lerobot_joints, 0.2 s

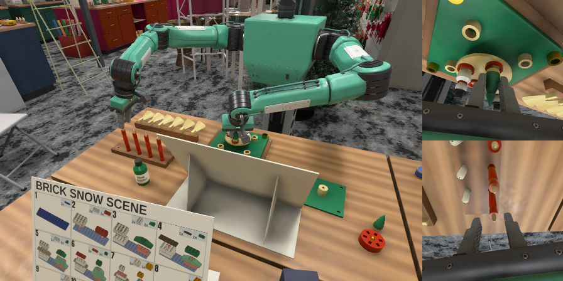R joints 99 35 -104 64 -95 88 -79, 762 -358 157, 8 -24 -97, 95 31 0, 36. L joints 92 21 -102 86 122 -77 -91, 545 7 92, -42 -26 -87, 52 -85 0, 21. Torso joints 523. Base. Camera 1243 337 606, -69 -44 -57, -52 85 -3
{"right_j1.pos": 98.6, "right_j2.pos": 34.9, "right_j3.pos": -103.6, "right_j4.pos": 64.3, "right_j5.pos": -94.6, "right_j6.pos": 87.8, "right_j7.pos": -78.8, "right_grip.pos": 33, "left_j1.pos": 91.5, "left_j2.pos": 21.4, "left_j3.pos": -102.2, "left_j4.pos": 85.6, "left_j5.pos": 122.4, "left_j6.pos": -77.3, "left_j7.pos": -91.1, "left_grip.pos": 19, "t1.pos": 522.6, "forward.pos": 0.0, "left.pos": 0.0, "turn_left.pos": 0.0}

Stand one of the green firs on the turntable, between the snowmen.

{"right_j1.pos": 98.8, "right_j2.pos": 34.9, "right_j3.pos": -103.6, "right_j4.pos": 64.3, "right_j5.pos": -94.5, "right_j6.pos": 88.0, "right_j7.pos": -78.8, "right_grip.pos": 33, "left_j1.pos": 91.2, "left_j2.pos": 21.1, "left_j3.pos": -102.3, "left_j4.pos": 85.2, "left_j5.pos": 122.1, "left_j6.pos": -77.4, "left_j7.pos": -91.1, "left_grip.pos": 1, "t1.pos": 522.0, "forward.pos": 0.0, "left.pos": 0.1, "turn_left.pos": 0.0}
